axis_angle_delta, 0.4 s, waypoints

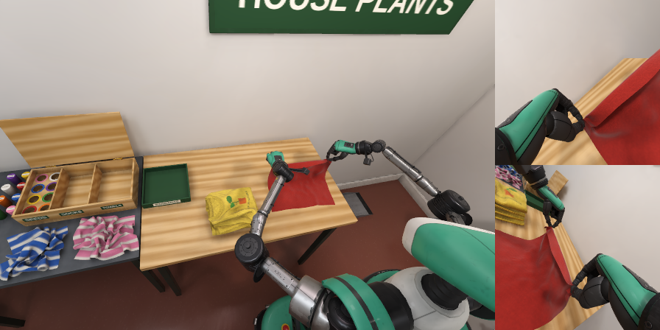R 668 -156 167, 18 19 -96, 64 72 26, 0, tips 16 40 122, 17 54 123, 7 45 63, -10 43 56, -22 41 51. L 702 120 137, 33 -7 -94, -92 21 -33, 0, tips 16 -41 123, 17 -55 124, 7 -45 63, -11 -43 56, -22 -42 51. Base. Camera 73 516 971, 60 -24 -76, -26 -96 10

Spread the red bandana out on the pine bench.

right position: -4.4 0.7 -1.0; rotation: -0.88 -0.16 0.45 0.5; thumb: 0.0 0.8 -0.3; index: 0.1 -0.8 -0.3; middle: 0.0 -0.1 0.0; ring: 0.0 0.0 0.0; little: 0.1 -0.1 0.1
left position: -3.1 0.5 -0.8; rotation: 0.15 0.98 -0.12 0.5; thumb: 0.1 -0.9 -0.3; index: 0.2 1.0 -0.4; middle: 0.0 0.0 0.1; ring: 0.0 0.0 0.0; little: 0.0 0.0 0.0
base: 0.0 0.0 0.0
